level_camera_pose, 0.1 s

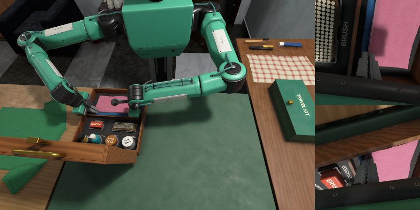R -380 738 470, 29 95 14, 10 -17 98, 3. L -167 734 450, -23 95 20, 10 -18 98, 3. Base. Camera 767, -5 83 56, 100 6 0
R405685367529595514510483598003 L458683362477595520510482598003 B500500500

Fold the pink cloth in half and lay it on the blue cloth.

R405684367529595514511482598016 L458683362478595519510482598016
